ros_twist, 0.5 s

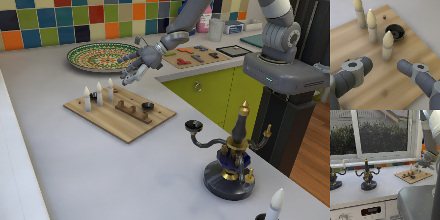R 655 -211 116, 75 -15 -65, -20 -98 0, 36, tips 0 -31 175, 30 124 157, 0 28 178, -30 125 157. Camera 1015 836 609, -40 -76 -50, -90 44 5

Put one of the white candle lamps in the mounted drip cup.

twist: {linear: {x: 0.021, y: -0.016, z: -0.018}, angular: {x: 0.00, y: 0.00, z: -0.01}}
gripper: {position: 0.036}
thumb: {thumb_x: 0.000, thumb_y: 0.000, thumb_z: 0.000}
index: {index_x: 0.000, index_y: 0.000, index_z: 0.000}
middle: {middle_x: 0.000, middle_y: 0.000, middle_z: 0.000}
ring: {ring_x: 0.000, ring_y: 0.000, ring_z: 0.000}
